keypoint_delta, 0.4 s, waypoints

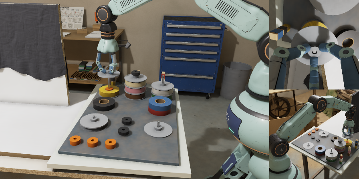R -112 368 1045, 1 100 0, -37 0 -93, 21, tips 0 -17 146, 17 10 146, -17 10 146. Base. Camera 554, 1 41 91, 100 -2 0

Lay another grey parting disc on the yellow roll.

R500505500495500486505500514t500510496i487494494m514492493
